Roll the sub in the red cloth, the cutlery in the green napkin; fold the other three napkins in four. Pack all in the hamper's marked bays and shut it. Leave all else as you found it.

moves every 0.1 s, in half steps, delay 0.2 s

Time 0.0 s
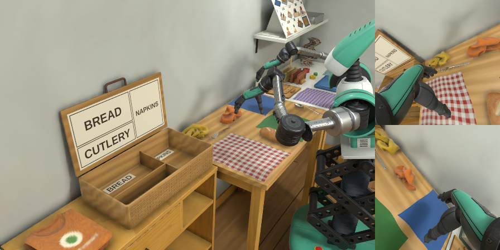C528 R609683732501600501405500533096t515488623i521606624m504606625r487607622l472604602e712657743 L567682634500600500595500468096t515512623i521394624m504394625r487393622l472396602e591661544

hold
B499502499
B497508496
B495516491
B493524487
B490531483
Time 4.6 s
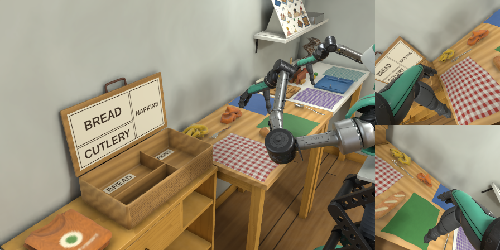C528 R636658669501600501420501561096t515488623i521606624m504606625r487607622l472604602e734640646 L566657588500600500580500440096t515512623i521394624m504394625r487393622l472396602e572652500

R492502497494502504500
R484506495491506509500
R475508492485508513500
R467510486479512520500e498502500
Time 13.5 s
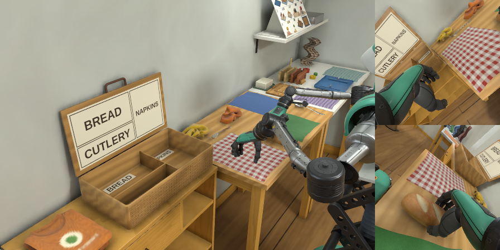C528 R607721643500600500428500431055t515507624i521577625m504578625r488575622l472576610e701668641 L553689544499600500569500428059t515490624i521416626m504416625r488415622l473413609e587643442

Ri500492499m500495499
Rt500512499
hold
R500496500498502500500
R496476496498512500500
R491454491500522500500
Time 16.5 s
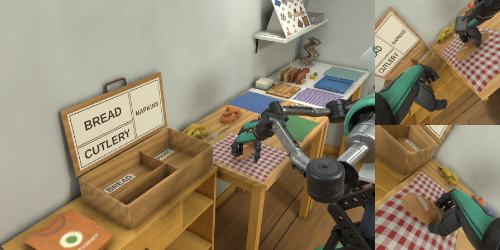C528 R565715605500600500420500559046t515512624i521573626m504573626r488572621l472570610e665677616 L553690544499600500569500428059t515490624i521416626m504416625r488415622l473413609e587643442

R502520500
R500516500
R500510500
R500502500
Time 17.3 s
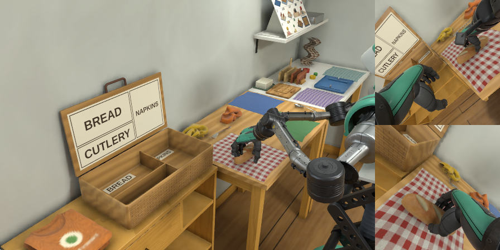C528 R565720604500600500420500561046t515512624i521572626m503573625r488572621l472569610e665678615 L553690544499600500569500428059t515490624i521416626m504416625r488415622l473413609e587643442

Rt500506500i500496500m500498500
Rt499500500i500501500m501500500
Rt500499500m500501500r500501500l500501500
Rt500499500i500502500m500502500r500502500l500502500
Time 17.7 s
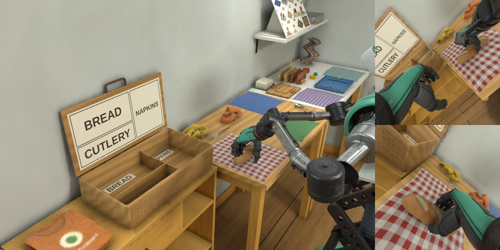C528 R565720604500600500420500561047t515511624i521573626m503573625r488572621l472569610e665678615 L553690544499600500569500428059t515490624i521416626m504416625r488415622l473413609e587643442

Rt500497500i500504500m500504500r500504500l500504500
Rt500497500i500504500m500504500r500505500l500505500
Rt500492500i500511500m500510500r500511500l500514500
Rt500489500i500515500m500514500r500515501l500520498
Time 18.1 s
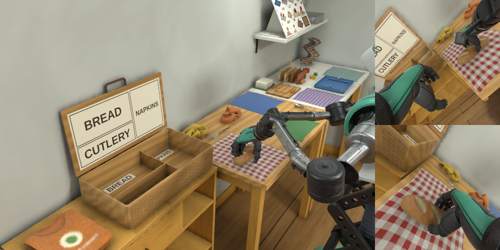C528 R565720604500600500420500561053t515509624i521577626m504577625r488576621l472573610e665678615 L553689544499600500569500428059t515490624i521416626m504416625r488415622l473413609e587643442

Rt500487500i500517499m500517500r500516500l500520496
Rt500493500r500512500
Rt500499500r500506500
hold
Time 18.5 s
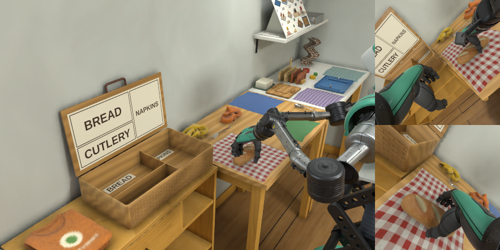C528 R565720604500600500420500561085t515495624i521595625m503595625r488595621l472596606e665678615 L553689544499600500569500428059t515490624i521416626m504416625r488415622l473413609e587643442

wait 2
R502470500e497488510 L502508502
R504442502500498500500 L504518506
R504438504 L507524510
R510458503500496500500 L511524513
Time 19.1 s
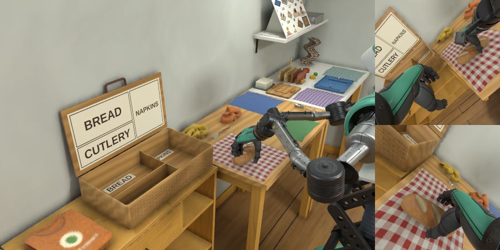C528 R565716604500600500420500561085t515497625i521597625m503597625r487597622l472597606e665676617 L553691544499600500569500428059t515490624i521416626m504416625r488415622l473413609e587644443

R524478504500494500500 L516526521
R543492507500492500500 L520530529
R567500511500490498500 L527534540e490546533
R585502512500490498500 L536536550
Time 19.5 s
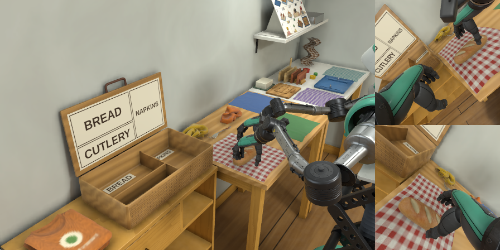C528 R570708605499600500418499557085t515497625i521597625m503597625r487597622l472597606e668676620 L556697549500600500569500428059t515490624i521416626m504416625r488415622l473413609e586651446

R595506511500490500500 L538536553
R597506511500490500500e589506540 L538536553
R583506508500490498500e579498534 L534536548
R565506505498492498500e562496526 L529536540
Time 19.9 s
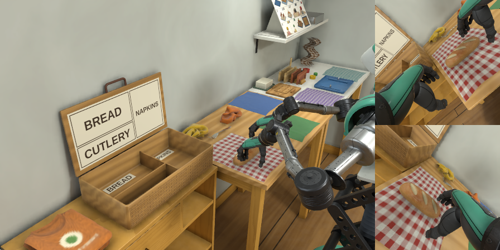C528 R588709607499600501414499551085t515497625i521597625m503597625r487597622l472597606e686679628 L564705559500600500569500428059t515490624i521416626m504416625r488415622l473413609e585662456

R542512503 L522536528
R526516502500498498500 L516534521
R516522503 L511530517
R514532501 L511530515
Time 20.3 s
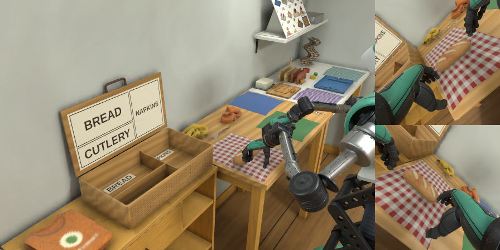C528 R598711608500600500412500548085t515497625i521597625m503597625r487597622l472597606e696679632 L568712566499600500569500428059t515490624i521416626m504416625r488415622l473413609e586670462

R510538501 L509530513
R506538500 L507528508
R504526500 L504518504
hold
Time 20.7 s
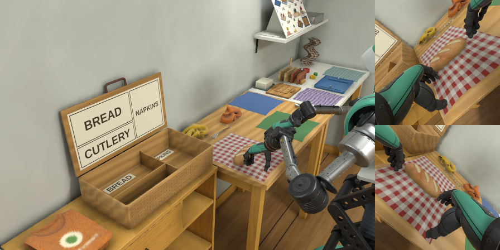C528 R601718608500600500412500547085t515497625i521597625m503597625r487597622l472597606e699681631 L570719569499600500569500428059t515490624i521416626m504416625r488415622l473413609e587673465

L500500500
R500500500
Rt500502500i500496500m501497500r500497500l501498501
R500502500t500508500i500490500m501492500r500492500l501493503 L500502500
R502504500t500511500i500493500m500488500r500488500l501490503 L500504500
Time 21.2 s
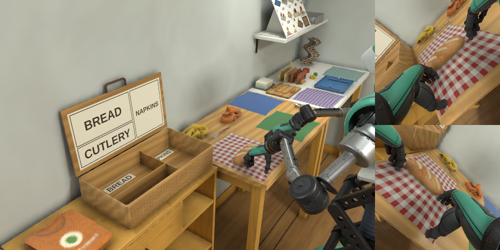C528 R601720608500600500412500547083t515497625i521596625m504596625r488596622l472597606e700681631 L571720569499600500569500428059t515490624i521416626m504416625r488415622l473413609e588674465

R502508502t500509500i500494500m500495500r500495500l500496502 L500506500
R502508502t500503500i500496501m500496500r500496500l500497500 L498504500
R502508502t500499500i500498500m500499500 L498504500
R502506502t501505500i500496500m500497500 L498504502
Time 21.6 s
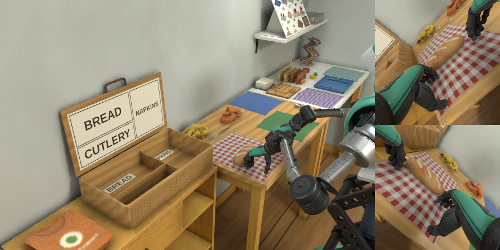C528 R601721609500600500412500547063t515508625i521586625m504587625r488587622l473589609e700681631 L570721569499600500569500428059t515490624i521416626m504416625r488415622l473413609e588674465

R502506502t500501500i500499500m500499500 L500506502
R502506502t500503500i500497500m500498500 L500506500
Rt500499500i500501500m499500500
Ri500501500m499500500
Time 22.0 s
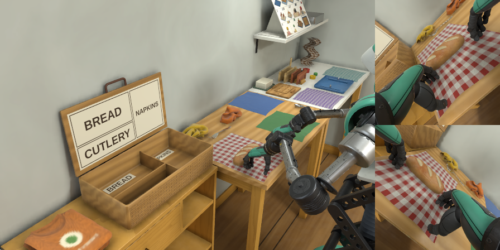C528 R602723609500600500412500547059t515510625i521583625m504584625r488585622l473587609e701681631 L570722569499600500569500428059t515490624i521416626m504416625r488415622l473413609e588674465

Rm500501500
Rm501500500
R500500500 L500500500
R500506500 L500504500
R500510500 L500510500
R500508500
hold
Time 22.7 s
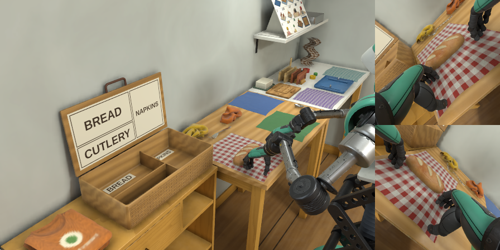C528 R602724609500600500412500547060t515509625i521584625m504584625r488585622l473587609e701682630 L570723569499600500569500428059t515490624i521416626m504416625r488415622l473413609e588675465

hold
hold
R500504498 L500504500
R500506498 L500508500
hold
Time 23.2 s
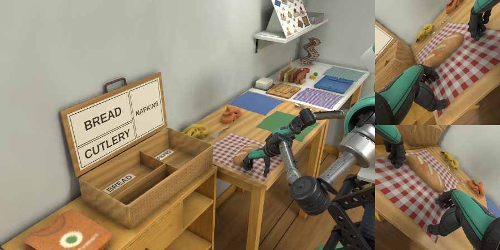C528 R602724609500600500412500547060t515509625i521584625m504584625r488585622l473587609e701682630 L570724569499600500569500428059t515490624i521416626m504416625r488415622l473413609e588675465

R500502500
hold
Li500499500
hold
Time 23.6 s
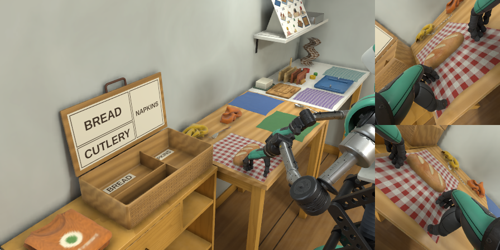C528 R602725609500600500412500547060t515509625i521584625m504584625r488585622l473587609e702682630 L570724569499600500569501428059t515491624i521416626m504416625r488415622l473413609e589675465

R500502500
R500504500
R500506500 Li500499499
R500508500 Lm500499500
Rt500501500
Lt500501500
L500504500
R500508502 Li500501500
Rt501502500i500497500m500497500r500497500l500496500 Lt500497500i500504501m500502500r500503500l500504500
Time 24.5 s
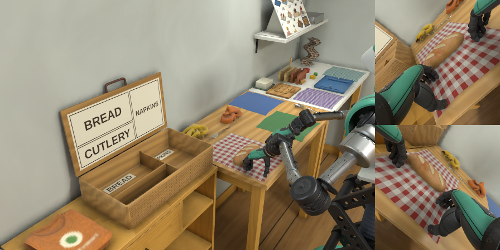C528 R602726609501600500412500547060t514509625i521584625m504584625r488585622l473587609e701682630 L570724569499600500569501428060t515491624i521415625m504416625r488415622l473413609e589675465

R500506502502500504500t501505500i500495500m500495500r500495500l500494500 L500504500502500502500t500495500i500506501m500505500r500505500l500506500
R498504502502500506500i500495500m500495500r500495500l500494500 L498504502504500504500i500506500r500505500l500506500
R498504504i500495500m500495500r500495500l500494500 Lt500495500i500505500m500505500r500505500l500506500
R494506504i500495500m500495500r500495500l500494500 L494506504t500495500i500505500m500505500r500505500l500506500
R492506505t500505500i500495500m500495500r500495500l500494500 L494506504t500495500i500505500m500505500r500505500l500506500
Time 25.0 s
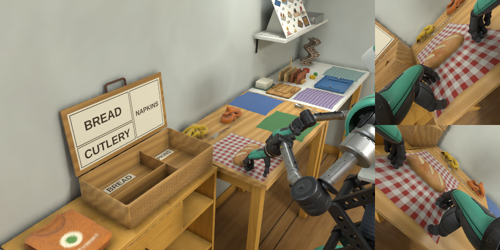C528 R601726609499600501412498547052t515510624i521578625m504578625r488578622l473578609e702682630 L570724569498600502569503428052t515489624i521423625m504422625r488422622l473422609e589675465

R492506505i500495500m500495500r500495500l500494500 L494506504i500505500m500505500r500505500l500505500
R494506506t500506500i500495500m500495500r500495500l500495500 L494506504t501494500i500505500m500505500r500505500l500505500
R494506506i500495500m500495500r500495500l500495500 L494506504i500505500m500505500r500505500l500505500
R494506504t500506500i500495500m500495500r500495500l500495500 L494506504t501494500i500505500m500505500r500505500l500505500
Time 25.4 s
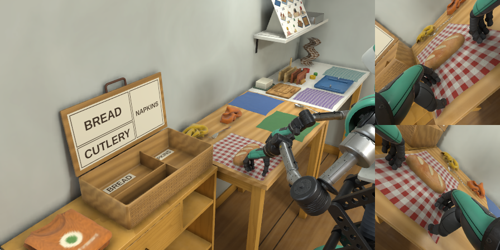C528 R600726609498600501412498547045t515512624i521572625m504572625r488573622l473571609e701682630 L569724570498600502569502428044t514487624i521429625m504427625r488428622l473428609e589675466

R494506504t500506500i500495500m500495500r500495500l500495500 L494506504t500494500i500505500m500505500r500505500l500505500
R494506504t501507500i500495500m500495500r500495500l500495500 L494506504t500494500i500505500m500505500r500505500l500505500
R494506506t501507500i500495500m500495500r500495500l500495500 L494506504t500493500i500505500m500505500r500505500l500505500
R494506506t501507500i500495500m500495500r500495500l500496500 L494506504t501493500i500505500m500505500r500505500l500505500
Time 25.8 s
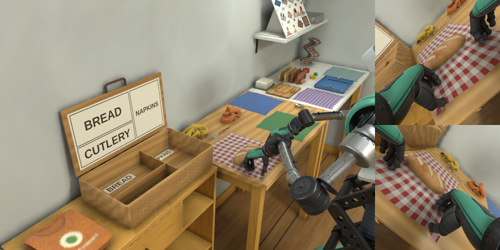C528 R599726610498600501412498547035t514516624i521565626m504565625r488566622l472565609e700682630 L568724571498600502569502428034t514484624i521435625m504434625r488434622l472435609e588675467

R494506504t500507500i500494500m500495500r500495500l500496500 L494506504t501493500i500505500m500505500r500505500l500505500
R494506504t500507500i500494500m500495500r500495500l500496500 L494506506t501493500i500505500m500505500r500505500l500505500
R494506504t500507500i500494500m500495500r500495500l500496500 L494506506t501493500i500505500m500505500r500505500l500505500
R494506506t501508500i500494500m500495500r500495500l500495500 L494506504t500493500i500506500m500505500r500505500l500505500
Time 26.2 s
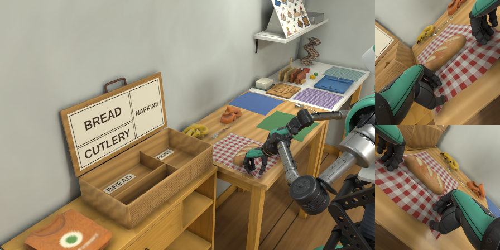C528 R598726610498600501412498547020t514522625i521557626m504558626r488559622l472559609e700682630 L568724572498600502569503428021t515478625i521442626m504441625r488441622l472442609e588676467

R494506506t501508500i500494500m500494500r500495500l500495500 L494508504t500492500i500506500m500505500r500505500l500505500
R494506504t501508499i500494499m500494499r500495500l500495500 L494508504t500492500i500506500m500505500r500505500l500505500
R494506504t500508499i500493498m500494499r500494500l500495500 L494508504t501492500i500506499m500505500r500505500l500505500
R494506504t500507500m500495500r500494500l501496500 Lt501492500m500505500r500506500
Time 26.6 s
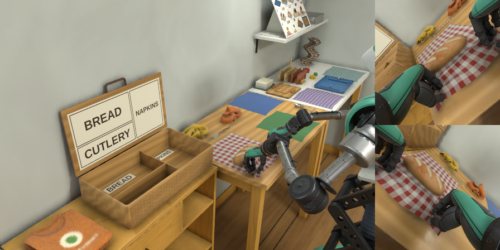C528 R598726611498600501412498547007t515530625i521551626m504552626r488553622l472553609e699682630 L567724573498600502569503428010t514472625i521448626m504447625r488447622l472448609e588676468

Lt501491499i500503499m500505500
Rt500502500i500501500m499500500 L498508500t500491500
Rt501517495i499492497m500496498l500499500 Lt500495499i500499500m500501500
Rt503530487i498484493m501492496 Lt502482494i499508496m500505497
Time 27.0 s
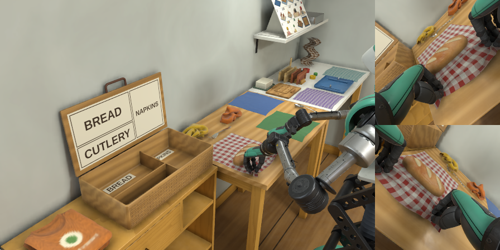C528 R597726611498600501412498547000t515533625i521549625m504548625r488547622l473549609e699682629 L566724573498600502569503428000t515466626i521451625m504452626r488453622l472451609e588676469

Rt505538480i497478489m501489494 Lt504468486i498517492m501509495
Rt505533482 Lt505460479i497522489m501512494
Rt505531483
Li497522489
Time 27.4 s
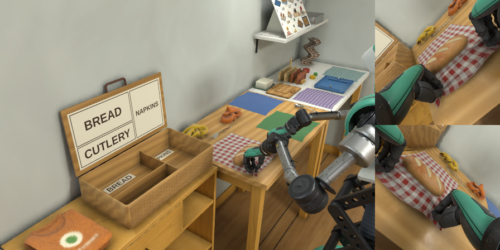C528 R597726612498600501412498547000t515542622i521546624m506547625r488547622l473549609e699682629 L566724573498600502569503428000t515464625i521451625m505452626r488453622l472451609e588676469

hold
R500504500 L500506498
R500496500 L500498498m500511493
R500490500 L500490498
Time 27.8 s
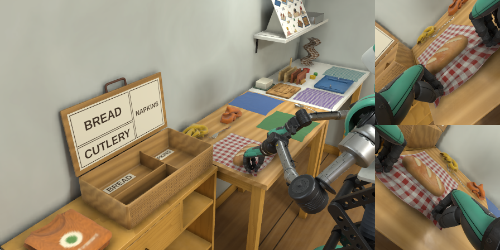C528 R597726611498600501412498547000t515542622i521547625m506547625r488547622l473549609e699682629 L566724573497600502569503428000t515464625i521452625m505453626r488453622l472451609e588676469

R498480502 L498482500
R498476502e495490508 L498476500
R500472502e495488510 L500472500
R498472502 L498470502
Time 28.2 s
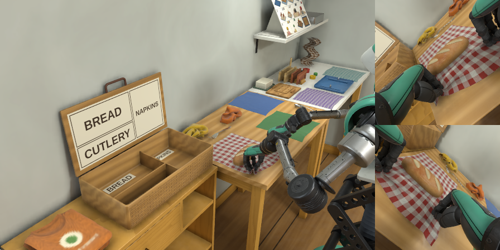C528 R597722612498600501412498547000t514544622i521547625m506545624r488547622l473549609e698681630 L566720573498600502569503428000t514462624i521452625m503453625r488453622l472451609e587675468

R492468505497500492500t506528485i497484491m499495495r500503500l500504500 L492468507494500494500
R486466507493500484500 L487468511487500487500
R481462513489500481500t505524487i497485492m500495496r500503500 L481462515483500483500
R479464516489500481500t505519490i497486493m502496497 L479462516483500485500e473482548
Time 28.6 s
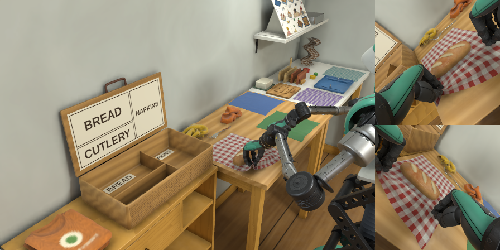C528 R596716612503600499412503547000t513547621i522548625m503547624r488550622l473552609e694679632 L565714574502600498569497428000t513461624i522452625m503452626r488453622l472451609e585674472

R487476509493500486500t503511495i498491496m501498499 L487474511489502491500
R494490502t501503498i499495498m500499500
R500498500t500494501i499500500m499502501 L500498498
Rt500494501i499500500
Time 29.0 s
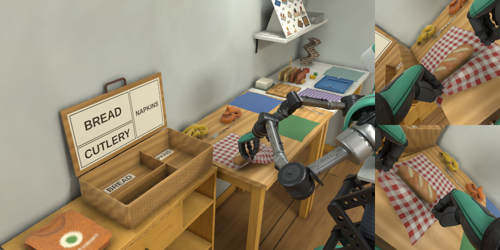C528 R593711615513599493413514547000t514546621i523550625m504548624r488551622l472553609e687676632 L562709576509599489568486428000t513461624i522452625m503452626r488453622l472451609e581671479

Rt500495501
hold
hold
Rt501507498i500495499m501498499
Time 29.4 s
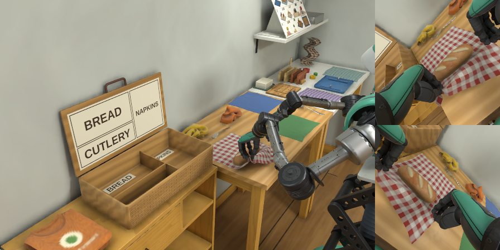C528 R593711614512599493413514547000t513540622i522550625m503550625r488551622l472553609e687676632 L562709576509599490568486428000t513460624i522452625m503451626r488453622l472451609e581671479

Rt503520491i499488495m501494497
Rt505529485i498483492m501491495
Rt503519491i497489495m501494497
Rt502507497i499495498m501496498
